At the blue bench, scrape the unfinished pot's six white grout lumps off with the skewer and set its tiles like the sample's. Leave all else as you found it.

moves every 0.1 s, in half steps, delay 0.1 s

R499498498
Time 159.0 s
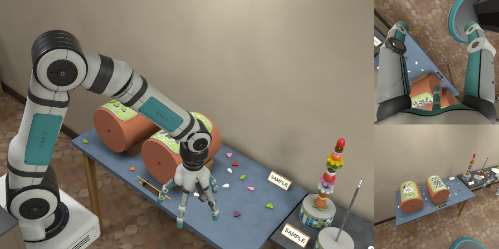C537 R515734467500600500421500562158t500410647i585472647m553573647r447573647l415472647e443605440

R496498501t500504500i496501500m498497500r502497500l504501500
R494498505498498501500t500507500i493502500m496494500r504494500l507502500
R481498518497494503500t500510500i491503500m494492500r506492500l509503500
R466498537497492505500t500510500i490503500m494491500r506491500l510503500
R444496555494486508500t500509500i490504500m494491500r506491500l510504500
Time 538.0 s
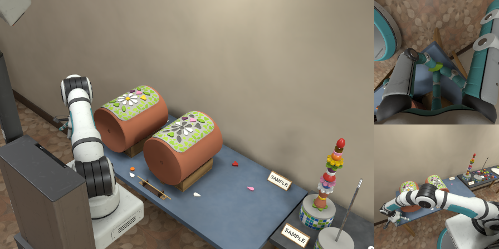C537 R390823641500600500569500572015t500485633i611464631m509512633r491512633l387463629e416703560

Rt500504497i497501503m498497497r503497497l505502505
Ri496501503r503496497l506502505
Rt500505497i495501504m497496497
Rt500506497i496501503r503495497l505501504
Ri497501502l503501502
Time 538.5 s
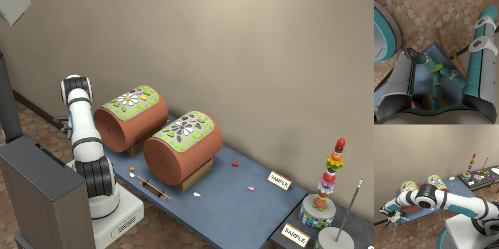C537 R390823641500600500569500572015t500485632i604466637m509512632r491513633l396466637e416703560

R499494498
R500484497500498500500i497501502r502494496l502501502
R501460494500490497500i496501503l504501502
R501434492499480496500
R501408486499470493500r502493495l501500501
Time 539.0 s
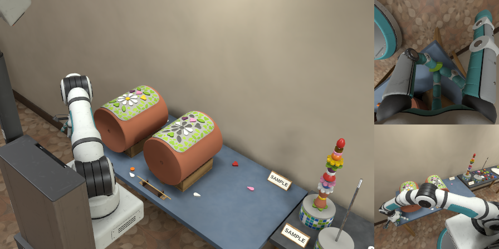C537 R390819641501600500567499574014t500486633i600467640m509512632r492513633l399467639e416701559

R507390481498462491500i501500499
R515380474497462490500
R524378469494468490500
R536382465494474492500
R547386463492478494500
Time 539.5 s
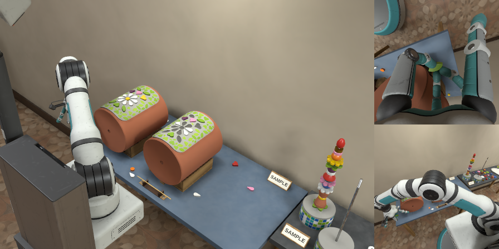C537 R393791636509600499541497591014t500486633i596469643m508512632r491513633l402468641e417681551

R562396459491482495500
R574406454489484496500
R590422451489486496500
R602438451489486496500
R612458450487488497500
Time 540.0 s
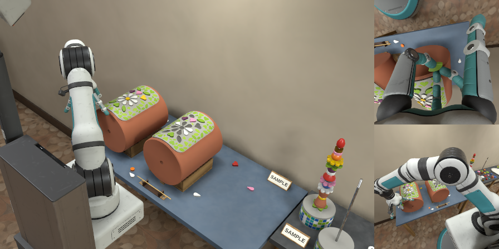C537 R410765625513599494524503597014t500486633i595469643m508512632r491513633l402468641e426662538

R618472451487488497500m498497498
R619482450487488497500
R619488450489490496500
R619494450490490498500
R618498448490488498500
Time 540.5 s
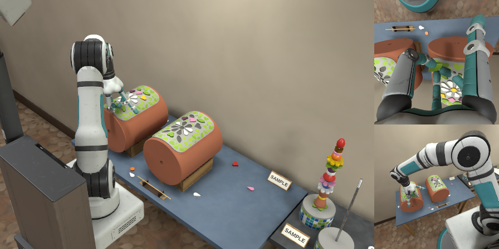C537 R442758612516598485513513598014t500486633i595469643m508512632r491513633l402468641e438652529

R618502448492488496500
R617502449493488495500
R615502448495488497500
R610502447495488497500t500506495m499497499r502492495
R592502454496490495500
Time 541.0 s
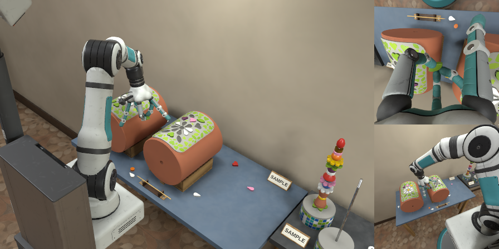C537 R474759599520596481503519598014t500486633i595469643m508512632r491513633l402468641e449648523

R570500465497492497500
R542500478499494498500
R522500489t500504496m500498499r501494496
R508498494
R502498496499500498500
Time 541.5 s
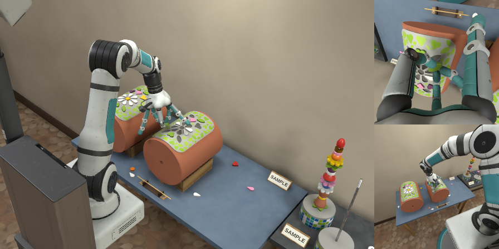C537 R490760591523595480496522598014t500485633i595469643m508512633r491513633l402468641e453647519

R500498497t500505497i505498497m500499499
hold
hold
hold
hold
